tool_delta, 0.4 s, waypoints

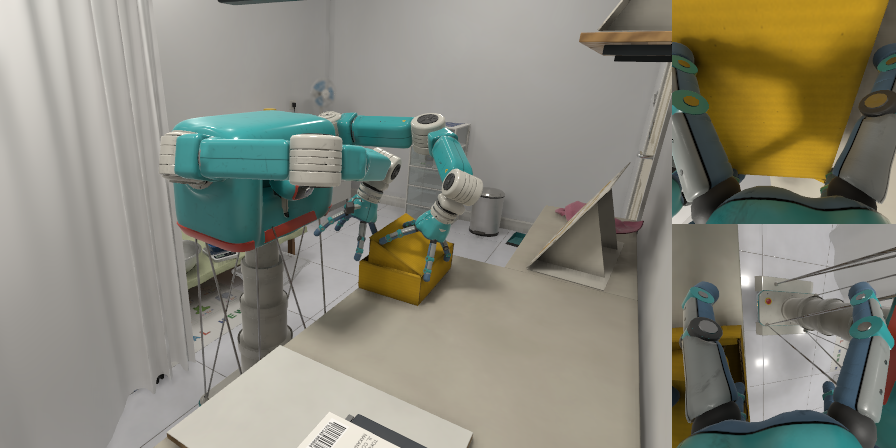R 35 416 996, -38 92 -4, -28 -7 96, 126, tips 0 -83 117, 83 0 117, 0 83 117, -84 0 116. L 203 438 987, -40 88 25, 90 34 26, 126, tips 0 96 107, 97 0 107, 0 -96 108, -96 0 109. Base. Camera 1327, 1 34 94, 100 -2 0

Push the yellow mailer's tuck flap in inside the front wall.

R497498495499500502500t500500500i500500500m500501500r496500498 L500498505497498500500t500500501i497500503m500502502r492500486 B500500500
